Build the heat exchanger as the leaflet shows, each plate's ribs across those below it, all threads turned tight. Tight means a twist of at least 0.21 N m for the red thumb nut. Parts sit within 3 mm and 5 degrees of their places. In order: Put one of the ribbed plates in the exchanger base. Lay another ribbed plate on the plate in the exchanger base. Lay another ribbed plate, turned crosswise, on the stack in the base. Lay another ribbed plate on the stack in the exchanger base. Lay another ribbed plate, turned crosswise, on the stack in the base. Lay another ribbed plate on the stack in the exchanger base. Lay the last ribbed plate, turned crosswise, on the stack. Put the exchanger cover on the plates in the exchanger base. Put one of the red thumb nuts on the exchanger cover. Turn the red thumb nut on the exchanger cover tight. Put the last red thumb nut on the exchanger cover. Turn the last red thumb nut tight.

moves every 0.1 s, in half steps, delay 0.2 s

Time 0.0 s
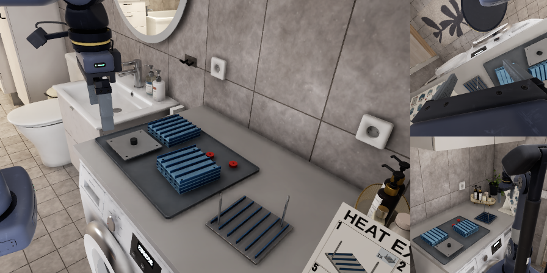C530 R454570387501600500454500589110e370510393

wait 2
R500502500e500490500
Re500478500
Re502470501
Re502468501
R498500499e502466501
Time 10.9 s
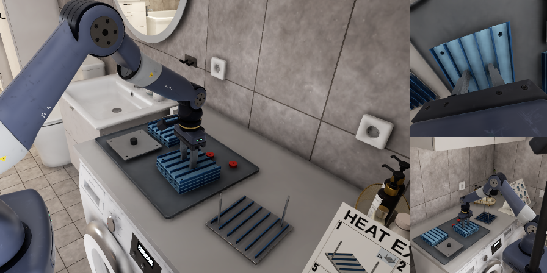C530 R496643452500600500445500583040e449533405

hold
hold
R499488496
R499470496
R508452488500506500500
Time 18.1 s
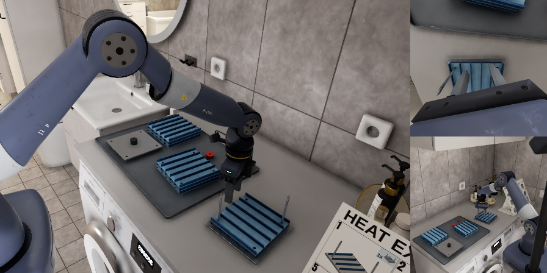C530 R527640413500600500545500589048e464534384

R467496540500466500500
R467496540500466500500
R465496539500464500500
R465496539502464501500
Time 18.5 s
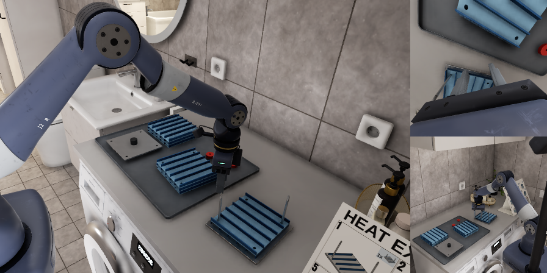C530 R520639422500600500520500598048e460532388

R467496540502466501500
R467496540500464500500
R467496538500464500500
R465496539500464500500
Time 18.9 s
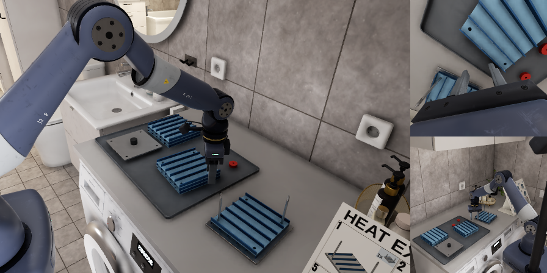C530 R513639431500600500492500600048e456531393

R465496539500466500500
R467496540500466500500
R466496542502466501500
R464496543501466503500
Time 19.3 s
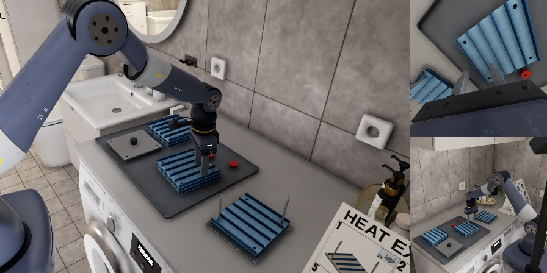C530 R505639440500600500465500594048e452530397

R465496539500474500500
R471498533500486500500
R481498521
R491498508
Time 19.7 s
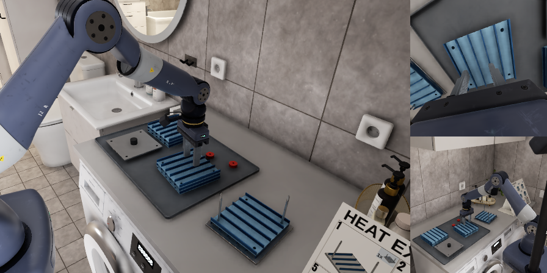C530 R498638450500600500446500584048e448530402

hold
hold
hold
hold
R499498496
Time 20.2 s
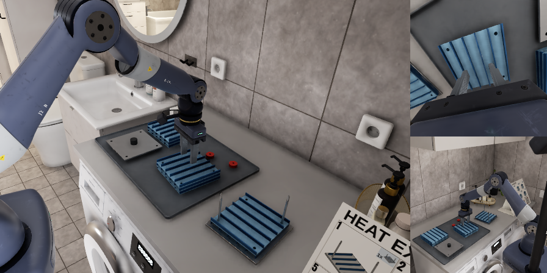C530 R496638452500600500445500584048e447530404

hold
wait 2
R499510497
R499522497500498500500
R497528497
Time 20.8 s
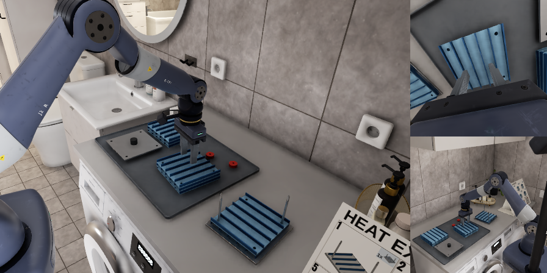C530 R496638452500600500445500584048e447530403

R497526497
R499522497
R501518498
hold
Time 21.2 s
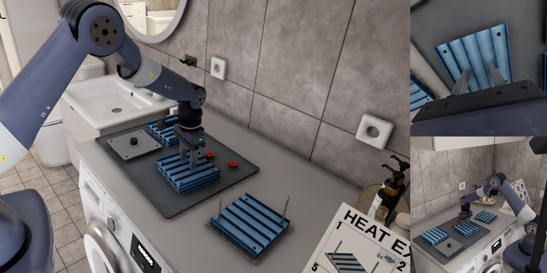C530 R496643452500600500444500583048e449533405

R499500497
hold
hold
R499498497500500500460
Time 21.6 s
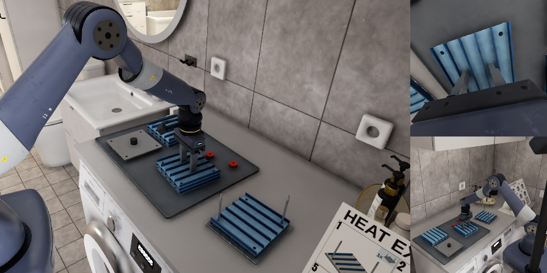C530 R496646451500600500444500583048e450534406

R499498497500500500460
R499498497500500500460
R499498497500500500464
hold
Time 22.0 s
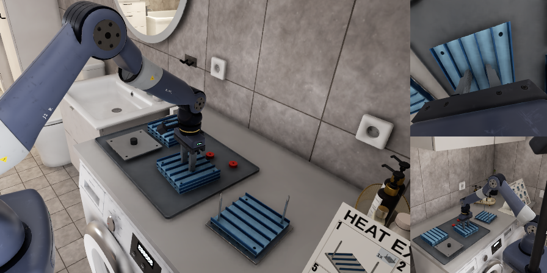C530 R496646451500600500444500583035e450534406

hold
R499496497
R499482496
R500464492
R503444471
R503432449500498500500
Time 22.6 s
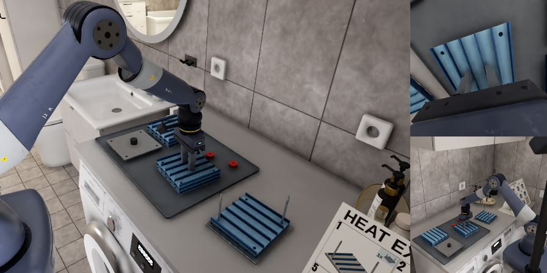C530 R496645451500600500444500583032e449534405

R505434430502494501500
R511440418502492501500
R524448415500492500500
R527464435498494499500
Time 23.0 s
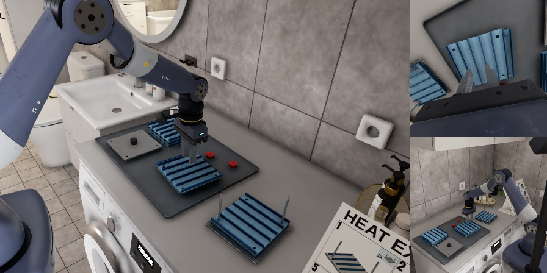C530 R497634444500600500443500582031e446524396

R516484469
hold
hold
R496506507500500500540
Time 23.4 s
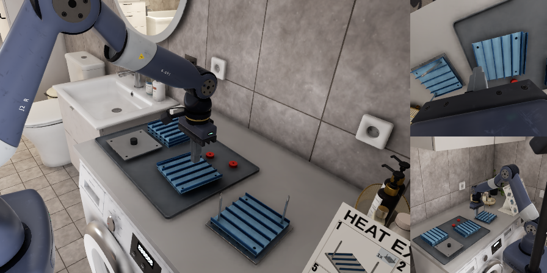C530 R502624429500600500439500579000e444519388

R493516521500502500540
R491530537500504500540
R487540548500506500540
R486542552500508500500
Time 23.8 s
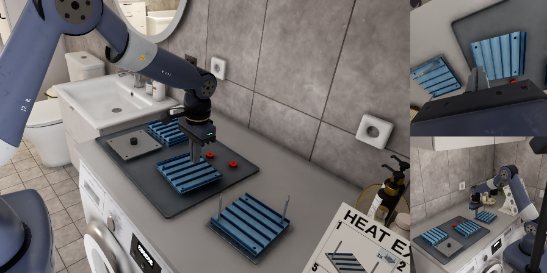C530 R501626431500600500440500580007e445520390

R486540550500506500500
R491530537500504500500
R493520523
R495508511
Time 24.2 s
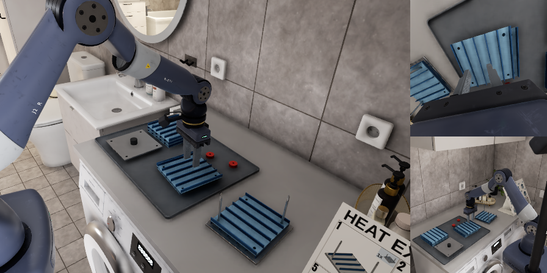C530 R498635442500600499444500583043e447527398

R497500503503500499500
hold
hold
R499510496
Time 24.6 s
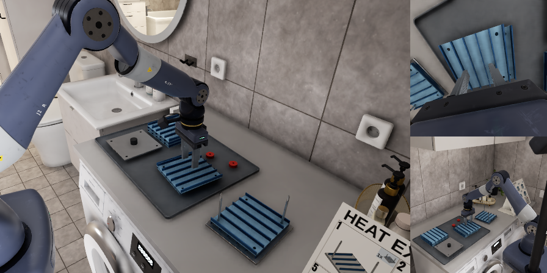C530 R498638446500600500444500583047e448529401

R499522496
R499528497
R499526497
R499522497
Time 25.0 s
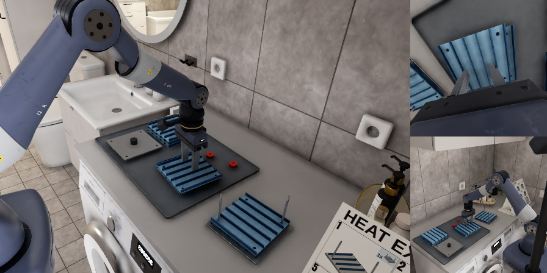C530 R498640446500600500444500583047e449530401

R499518497
hold
R499500497
hold
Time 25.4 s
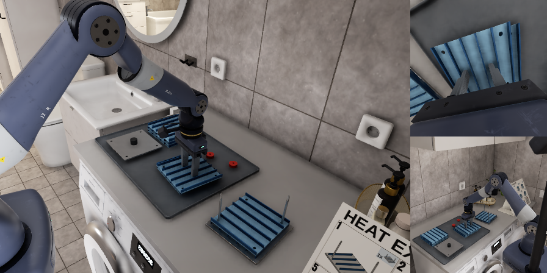C530 R498646446500600500444500583047e450532403

hold
R499498497500502500460
R499498497500502500460
R499498497500500500460
R499498497500500500466
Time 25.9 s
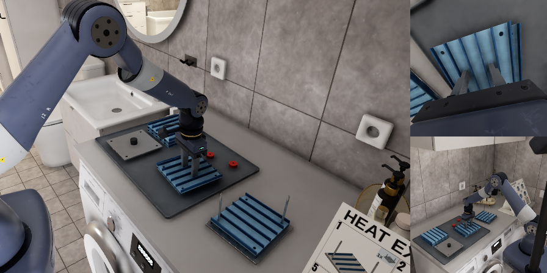C530 R498646446500600500445500583043e450532403

hold
hold
R501496498
R501482498
R500466494
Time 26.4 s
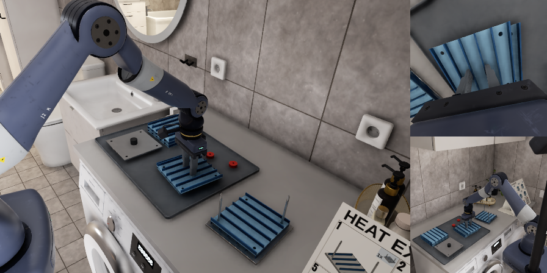C530 R498646446500600500445500584032e450532403

R499446477500498500500
R501434456
R504430439502494501500
R511434426500492500500
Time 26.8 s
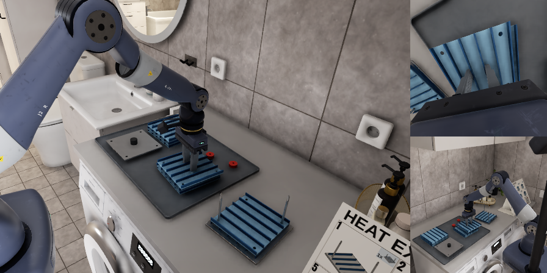C530 R498640444500600500445500583032e448528400

R524442422500492500500
R539452422500492500500
R554464429500492500500
R567472433498492499500
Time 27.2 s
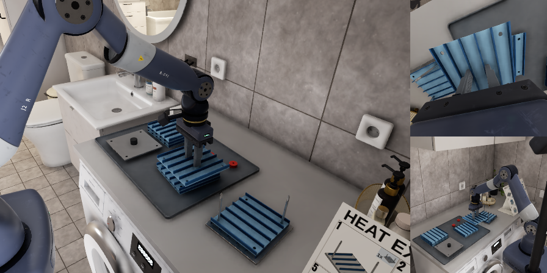C530 R500627431500600500441500581032e445519388

R574482437498492499500
R579486443500492500500
R580492443500492500500
R580498443500492500500
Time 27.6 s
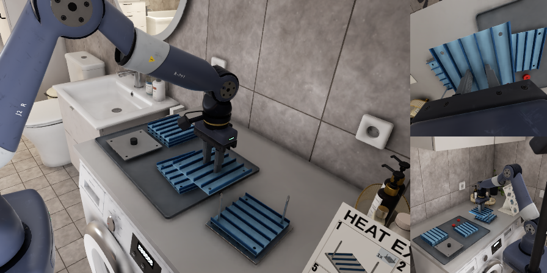C530 R515619414500600500436500576032e449519381

R574506445500492500500
R565512451
R549514465501498498500
R531512476
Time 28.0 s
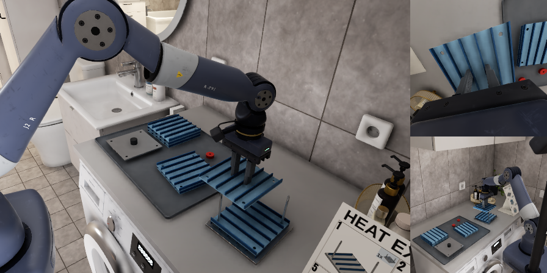C530 R531619404499600500431499573032e460527377

R512504489
R503500497
hold
R498498499
